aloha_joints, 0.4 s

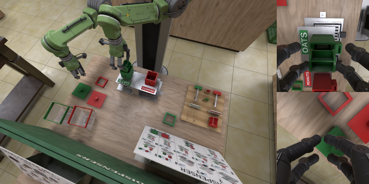R joints 12 -11 45 66 44 -124 -14, 474 -281 913, 0 1 -100, 71 71 1, 3, tips 18 -10 147, 18 10 147, -18 15 147, -18 -15 147. L joints -38 -29 81 54 49 -136 88, 379 -29 1008, 0 4 -100, -100 2 0, 71, tips 18 44 147, 18 -43 146, -18 -29 147, -18 28 148. Torso joints 846. Base. Camera 743 217 1575, -37 -17 -91, -34 94 -4
[-0.670, -0.502, 1.415, 0.936, 0.862, -2.377, 1.532, 0.57, 0.018, 0.044, 0.147, 0.018, -0.043, 0.146, -0.018, -0.029, 0.147, -0.018, 0.028, 0.148, 0.211, -0.186, 0.784, 1.143, 0.760, -2.160, -0.244, 0.03, 0.018, -0.010, 0.147, 0.018, 0.010, 0.147, -0.018, 0.015, 0.147, -0.018, -0.015, 0.147, 0.846, 0.000, 0.000, 0.000]

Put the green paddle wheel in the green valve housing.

[-0.670, -0.484, 1.339, 0.949, 0.808, -2.297, 1.479, 0.57, 0.018, 0.044, 0.147, 0.018, -0.044, 0.146, -0.018, -0.012, 0.142, -0.018, 0.012, 0.143, 0.212, -0.186, 0.784, 1.143, 0.760, -2.161, -0.244, 0.03, 0.018, -0.010, 0.147, 0.018, 0.010, 0.147, -0.018, 0.015, 0.146, -0.018, -0.015, 0.146, 0.846, 0.000, 0.000, 0.000]
